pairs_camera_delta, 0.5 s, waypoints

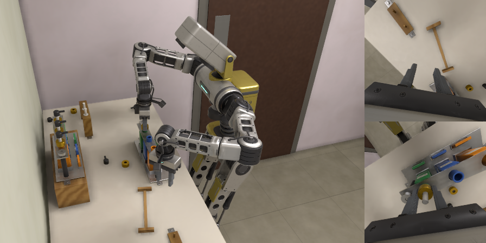R -177 21 1730, -4 83 56, 9 56 -82, 34. L -67 222 1386, -4 83 56, -87 -30 39, 42. Base. Camera 1983, 3 -83 -56

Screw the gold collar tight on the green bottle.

R: position x=-1 y=+0 z=+0 rotation rx=-2.3 ry=+49.5 rz=+33.8 grip=-11 | L: position x=+0 y=+0 z=+0 rotation rx=-0.1 ry=+0.2 rz=+0.1 | base forward=+0 left=+0 turn_left=+0.0
